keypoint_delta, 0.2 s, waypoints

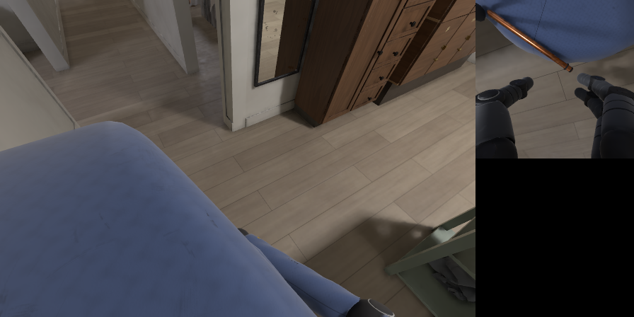R -56 1116 198, 0 100 0, -99 0 -14, 80, tips 0 -52 177, 15 51 178, -15 51 178. Base. Head 62 52. Camera 1367, 0 79 61, 100 0 0

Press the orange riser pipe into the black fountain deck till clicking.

R502519501496499499505499501t500501500i500500500m500500500 B500500500 E500500
